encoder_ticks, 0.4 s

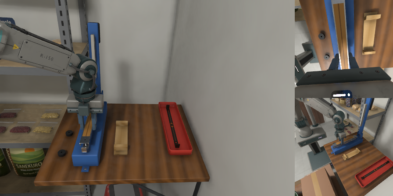R joints -8 32 31 95 -18 59 -44, 514 266 100, 0 0 -100, 100 -2 0, 29. Torso joints 469. Base. Camera 636 -307 575, 12 84 -53, 99 -10 7
1959,2407,2402,3132,1840,2714,1549,29,469,0,0,2048

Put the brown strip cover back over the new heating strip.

1957,2412,2399,3136,1836,2704,1551,20,469,0,0,2048
